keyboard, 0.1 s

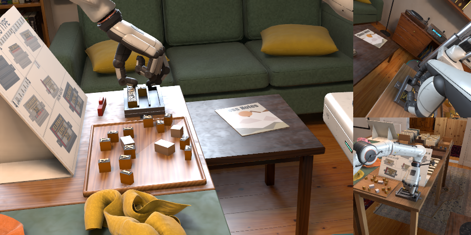R -116 446 1218, -8 100 -1, 99 8 12, 10, tips 24 45 154, 25 88 156, 9 64 89, -14 61 80, -31 59 72. Camera 474, -2 40 91, 100 5 0

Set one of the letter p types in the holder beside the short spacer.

> z5 little -1 1 -1
